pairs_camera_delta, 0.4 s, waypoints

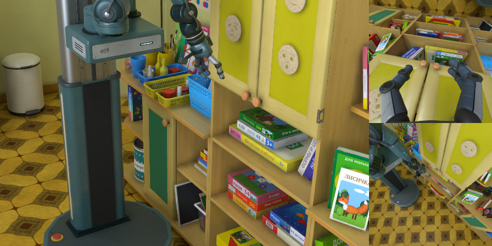R 93 -157 1915, 42 79 44, -58 -14 80, 66, tips 0 -41 122, 10 40 123, -10 40 123. Camera 1704, 1 -90 -43

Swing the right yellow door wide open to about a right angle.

position x=+60 y=+39 z=+17 rotation rx=+20.1 ry=+7.1 rz=-11.8 grip=+1 thumb thumb_x=+0 thumb_y=+0 thumb_z=+0
